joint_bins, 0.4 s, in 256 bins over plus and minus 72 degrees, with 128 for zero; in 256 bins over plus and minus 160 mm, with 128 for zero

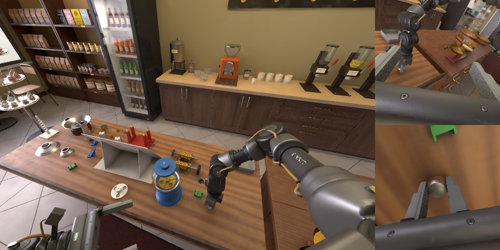R joints 71 31 -123 93 -48 -18 -74, 431 -260 24, 0 0 -100, 69 -72 0, 29. L joints 49 60 -83 143 -6 1 -115, 312 65 394, 7 -99 -11, -98 -9 20, 110. Torso joints 886. Base. Camera 133 -27 816, 75 -25 -61, -32 -95 0

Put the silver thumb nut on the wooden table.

127 127 128 126 129 128 127 29 128 128 128 128 128 128 128 255 128 128 128 128
